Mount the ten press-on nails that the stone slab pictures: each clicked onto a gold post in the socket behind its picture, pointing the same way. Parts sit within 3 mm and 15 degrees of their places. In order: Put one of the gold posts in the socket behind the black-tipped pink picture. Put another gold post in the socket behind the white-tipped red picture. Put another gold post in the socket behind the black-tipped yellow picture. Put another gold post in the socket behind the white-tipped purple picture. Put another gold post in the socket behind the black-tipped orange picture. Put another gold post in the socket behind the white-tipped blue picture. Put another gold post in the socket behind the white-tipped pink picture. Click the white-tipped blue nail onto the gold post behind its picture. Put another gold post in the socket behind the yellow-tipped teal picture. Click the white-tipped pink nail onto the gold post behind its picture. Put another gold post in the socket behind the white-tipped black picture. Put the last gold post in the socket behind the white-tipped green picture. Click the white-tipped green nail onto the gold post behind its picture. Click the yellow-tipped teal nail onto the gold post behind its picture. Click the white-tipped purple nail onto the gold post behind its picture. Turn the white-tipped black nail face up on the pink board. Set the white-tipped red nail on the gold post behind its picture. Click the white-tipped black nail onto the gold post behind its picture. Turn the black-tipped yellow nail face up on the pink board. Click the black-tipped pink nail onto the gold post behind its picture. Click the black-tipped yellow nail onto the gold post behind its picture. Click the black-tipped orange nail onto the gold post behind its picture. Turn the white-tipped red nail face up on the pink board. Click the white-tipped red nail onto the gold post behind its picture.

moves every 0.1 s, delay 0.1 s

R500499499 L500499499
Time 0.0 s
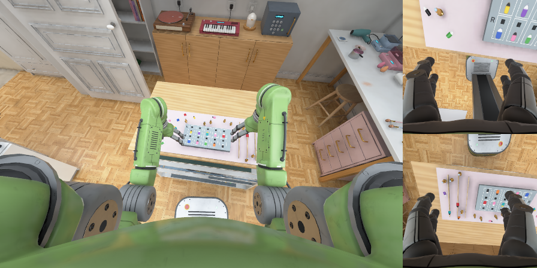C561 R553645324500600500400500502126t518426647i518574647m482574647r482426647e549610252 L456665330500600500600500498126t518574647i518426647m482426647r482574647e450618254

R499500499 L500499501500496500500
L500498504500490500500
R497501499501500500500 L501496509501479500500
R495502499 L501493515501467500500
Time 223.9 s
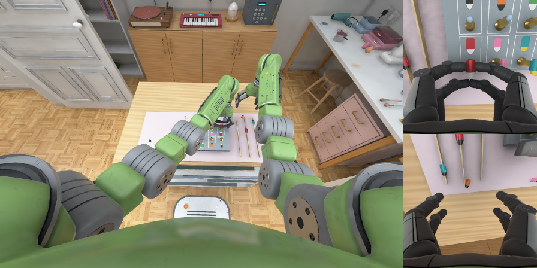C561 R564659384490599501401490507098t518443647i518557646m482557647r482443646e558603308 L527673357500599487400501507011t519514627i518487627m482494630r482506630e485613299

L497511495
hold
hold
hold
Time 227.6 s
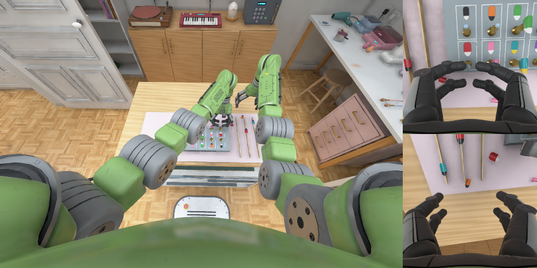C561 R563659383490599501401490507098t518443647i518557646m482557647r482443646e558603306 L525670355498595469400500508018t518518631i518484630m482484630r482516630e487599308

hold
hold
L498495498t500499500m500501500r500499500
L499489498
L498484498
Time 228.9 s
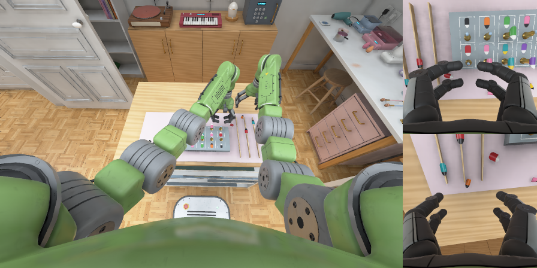C561 R563659383490599501401490507098t518443647i518557646m482557647r482443646e558603306 L525660355498595469400500508023t518519631i518480631m482481631r482519631e487599307

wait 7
Rt500503500i500497501m500499500r500502501 L496499499501499500500t500499499i500502499m500502499r500498499
Rt500507500i500492501m500493501r500508501 L493499500501498500500t500497499i500506498m500505498r500495498
R499500498t500503500i500497500m500499500r500503500 L488501502502497501500t500499499i500502499m500502499r500498499
Rt500503500i500496500m500496500r500504500 L483501504503495501500t500500501i500500501m500499501r500501501
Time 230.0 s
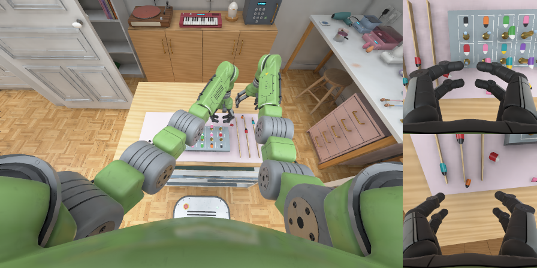C561 R563659383490599501401490507088t518448647i518552647m482553647r482448647e558603306 L523661356498596471400500505018t518517630i518484630m482484629r482516629e485600307

R499501499i500497499m500497499r500503499 L477502507504493502500i500498501
R499501499i500496500r500504500 L472503509505491503500
R499502499t500502500i500495500m500496500r500505500 L467505512506489503500
R498503498t500503500i500495500m500495500r500505500 L463505514507488503500
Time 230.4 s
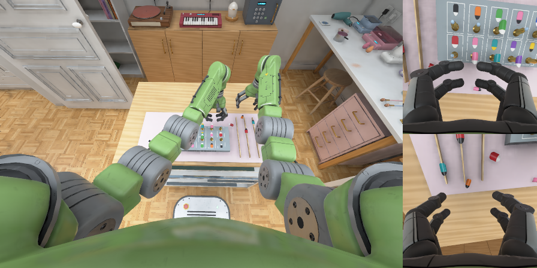C561 R564660383490599501401490507085t518449647i518549647m482550647r482451647e558604306 L515662360498597476400497495020t518518631i518482631m482482631r482518631e481604306

R498503498500499500500t500504500i500495500m500495500r500505500 L459506515507487503500
R499504498t500506500i500495500m500495500r500505500 L458506516507486502500
R500504499t500508500i500495500m500495500r500505500 L457507516508486502500
R499505499t500505500i500495500m500495500r500505500 L458506517508486502500
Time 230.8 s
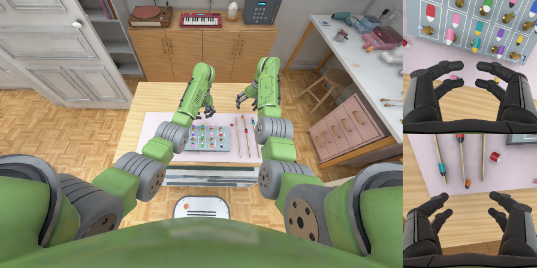C561 R563662383490599500401490506074t518454647i518544647m482545647r482456647e558604306 L498665367499599485403495476020t518518631i518482631m482482631r482518631e473611304

R499505499t500507500i500495500m500495500r500505500 L459506516508486502500
R499506498t500504500i500495500m500495500r500505500 L461505515507486501500
R499506498501499500500t500505500i500495500m500495500r500505500 L465505513507488501500
R499507498t500505500i500495500m500495500r500505500 L470505511506490501500
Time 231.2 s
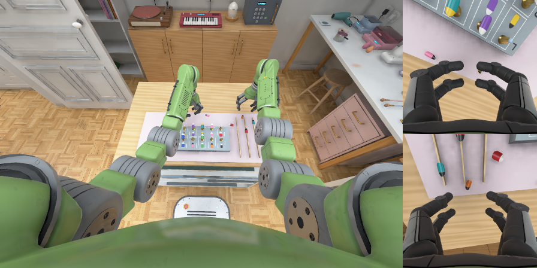C561 R563665383490599501401490505059t518462647i518537647m482539647r482463647e558606306 L481668375499600497411498455020t518518631i518482631m482482631r482518631e464617303

R499507498500499500500t500505500i500495500m500495500r500505500 L476511508505492501500
R499507498t500505500i500495500m500495500r500505500 L481517507504494500500
R499505499t500506500i500495500m500495500r500505500 L487519504502496500500
R499505499t500506500i500495500m500495500r500505500 L492514502502497500500
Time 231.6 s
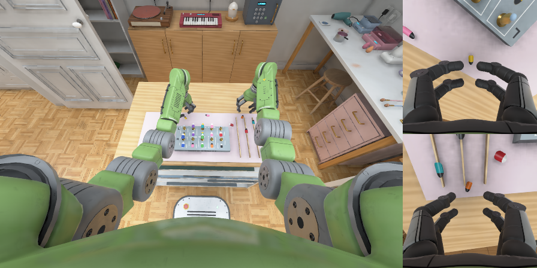C561 R563668383490599500401490504049t518467647i518532647m482534647r482467647e558606306 L473673379499600502415500447020t518518631i518482631m482482631r482518631e460619302

R500504499t500505500i500495500m500495500r500505500 L496508500
R500504498500499500500t500506500i500495500m500495500r500505500
R500503498i500495500m500495500r500505500
R499503499t500506500i500495500m500495500r500505500
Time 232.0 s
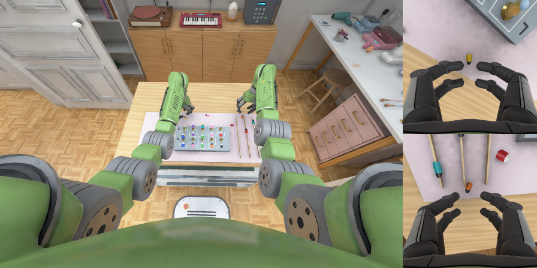C561 R563670383490599500401490504035t518475647i518526647m482527647r482474647e558607306 L472676379498600503416500446020t518518631i518482631m482482631r482518631e459620301

R499503499i500495500m500495500r500505500 L500499499
R499502499t500505500i500495500m500495500r500505500
R499501498i500495500m500495500r500505500
R499500498t500503500i500496500m500495500r500504500
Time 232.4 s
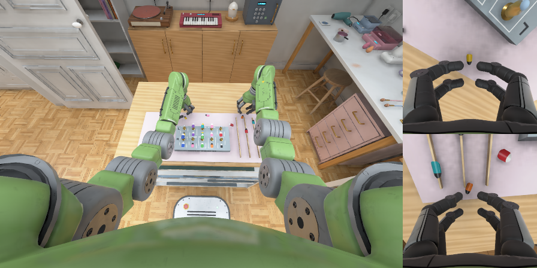C561 R563672383490599500401490504023t518481647i518520647m482522647r482480647e558607306 L472676379498600503416500446020t518518631i518482631m482482631r482518631e459620301

R500500498t500504499i500496499m500496499r500504499
Rt500507497i500491497m500491497r500509497
Rt501500500i500499500m500498500r500501500
Rt500498501
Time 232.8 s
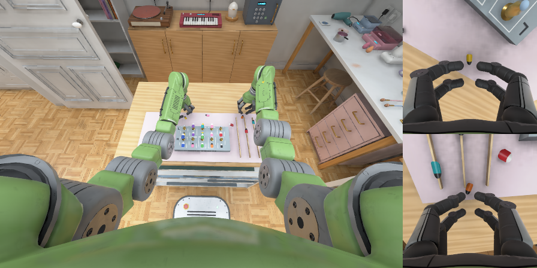C561 R563672383490599500401490504011t518486645i518514645m482515645r482486645e558607306 L472676379498600503416500446020t518518631i518482631m482482631r482518631e459620301

hold
hold
Rt500499500m500501500
Ri500501500
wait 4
L500499499
L501499499
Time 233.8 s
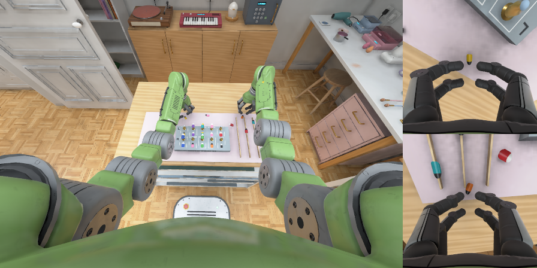C561 R563672383490599500401490504019t518482647i518518646m482517646r482483646e558607306 L472676379498600503416500446020t518518631i518482631m482482631r482518631e459620301

hold
hold
hold
R499503498t500505500i500495500m500495500r500505500 L499511499500499500500
R499507498500499500500 L500521499500498500500
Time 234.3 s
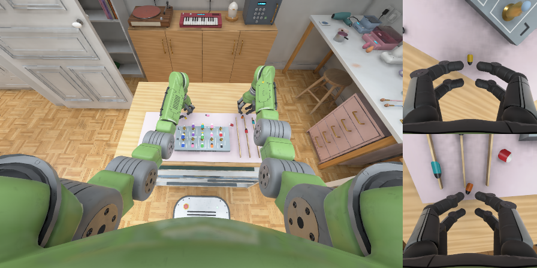C561 R563672383490599500401490504019t518482647i518518646m482517646r482483646e558607306 L472676379498600503416500446020t518518631i518482631m482482631r482518631e460620301

R499509499t500505500 L500518499
R500508499t500504500i500495500m500495500r500504500 L500506500
R500508499t500503499i500496499m500496499r500504499 L499503499
R500508498t500506498i500491497m500491497r500509497 L499504498
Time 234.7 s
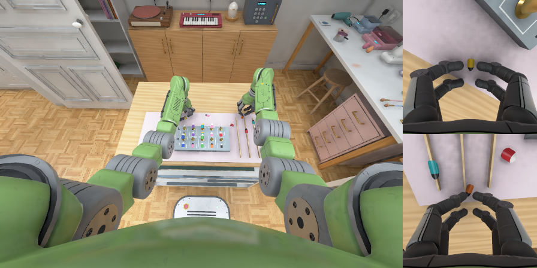C561 R563676383490599500401490503007t518489647i518512647m482511647r482489647e558608306 L472683380498600502417500444020t518518631i518482631m482482631r482518631e460621301

R500508498t500501500i500499500m500499500r500501500 L500504498
R500508498t500503499i500496499m500496499r500504499 Lt500497500i500503500m500503500r500497500
Rt500498501i500502502m500502502r500498502 Lt500495500i500505500m500505500r500495500
Ri500503502m500502501r500498501 Lm500505500r500495500
